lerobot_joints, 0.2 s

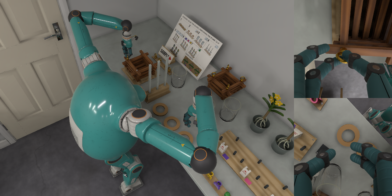R joints 95 102 -68 134 112 -89 -80, 305 -313 206, -1 -1 -100, -70 71 0, 25, tips 0 -22 146, 12 21 147, -12 20 146. L joints 30 109 -20 126 -75 79 -53, 316 393 141, -1 1 -100, 0 -100 -1, 9, tips 0 7 146, 12 -32 147, -12 -6 147. Torso joints 475. Base. Camera -232 -705 1178, 34 53 -78, 85 -53 1
{"right_j1.pos": 95.1, "right_j2.pos": 102.1, "right_j3.pos": -68.2, "right_j4.pos": 133.9, "right_j5.pos": 111.7, "right_j6.pos": -89.5, "right_j7.pos": -80.3, "right_grip.pos": 20, "right_thumb_x.pos": 0.0, "right_thumb_y.pos": -21.9, "right_thumb_z.pos": 145.7, "right_index_x.pos": 11.5, "right_index_y.pos": 21.0, "right_index_z.pos": 146.7, "right_middle_x.pos": -11.5, "right_middle_y.pos": 20.4, "right_middle_z.pos": 146.2, "left_j1.pos": 30.2, "left_j2.pos": 109.4, "left_j3.pos": -20.0, "left_j4.pos": 126.1, "left_j5.pos": -74.7, "left_j6.pos": 79.2, "left_j7.pos": -53.2, "left_grip.pos": 7, "left_thumb_x.pos": 0.0, "left_thumb_y.pos": 7.0, "left_thumb_z.pos": 146.5, "left_index_x.pos": 11.5, "left_index_y.pos": -31.6, "left_index_z.pos": 146.9, "left_middle_x.pos": -11.5, "left_middle_y.pos": -6.3, "left_middle_z.pos": 147.4, "t1.pos": 474.5, "forward.pos": 0.0, "left.pos": 0.0, "turn_left.pos": 0.0}

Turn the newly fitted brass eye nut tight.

{"right_j1.pos": 95.2, "right_j2.pos": 102.2, "right_j3.pos": -68.1, "right_j4.pos": 134.0, "right_j5.pos": 111.8, "right_j6.pos": -89.5, "right_j7.pos": -80.3, "right_grip.pos": 20, "right_thumb_x.pos": 0.0, "right_thumb_y.pos": -21.3, "right_thumb_z.pos": 145.7, "right_index_x.pos": 11.5, "right_index_y.pos": 20.5, "right_index_z.pos": 146.6, "right_middle_x.pos": -11.5, "right_middle_y.pos": 20.5, "right_middle_z.pos": 146.2, "left_j1.pos": 30.0, "left_j2.pos": 109.1, "left_j3.pos": -19.8, "left_j4.pos": 126.7, "left_j5.pos": -75.3, "left_j6.pos": 79.1, "left_j7.pos": -70.0, "left_grip.pos": 6, "left_thumb_x.pos": 0.0, "left_thumb_y.pos": 7.7, "left_thumb_z.pos": 144.4, "left_index_x.pos": 11.5, "left_index_y.pos": -31.5, "left_index_z.pos": 147.0, "left_middle_x.pos": -11.5, "left_middle_y.pos": -2.6, "left_middle_z.pos": 144.3, "t1.pos": 474.4, "forward.pos": 0.0, "left.pos": 0.0, "turn_left.pos": 0.0}
